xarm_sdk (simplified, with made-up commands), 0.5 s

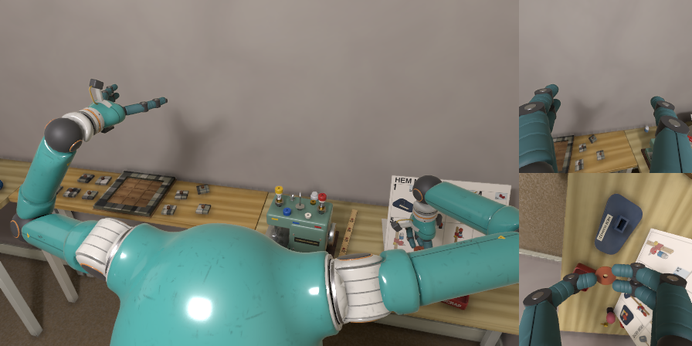R 454 -418 136, 9 -10 -99, 94 33 5, 18, tips 0 -20 130, 12 16 131, -12 16 131. L 416 341 567, 98 -17 -7, -17 -99 -2, 126, tips 0 75 145, 12 -74 147, -12 -74 147. Base. Camera -401 -199 985, 78 22 -59, 24 -97 -4
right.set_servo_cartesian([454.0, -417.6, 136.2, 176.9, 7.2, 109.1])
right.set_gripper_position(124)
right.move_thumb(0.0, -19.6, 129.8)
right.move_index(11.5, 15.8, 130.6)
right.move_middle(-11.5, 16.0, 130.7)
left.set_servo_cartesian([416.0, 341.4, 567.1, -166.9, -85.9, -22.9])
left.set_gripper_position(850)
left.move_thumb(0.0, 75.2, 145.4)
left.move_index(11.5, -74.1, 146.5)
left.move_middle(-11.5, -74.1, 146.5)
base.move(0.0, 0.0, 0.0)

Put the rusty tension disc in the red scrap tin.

right.set_servo_cartesian([429.3, -519.2, 87.8, 176.6, 9.4, 115.3])
right.set_gripper_position(27)
right.move_thumb(0.0, -16.0, 127.9)
right.move_index(11.5, 12.6, 129.3)
right.move_middle(-11.5, 13.2, 129.4)
left.set_servo_cartesian([415.9, 341.7, 566.8, -167.1, -85.9, -22.7])
base.move(0.0, -0.1, 0.0)
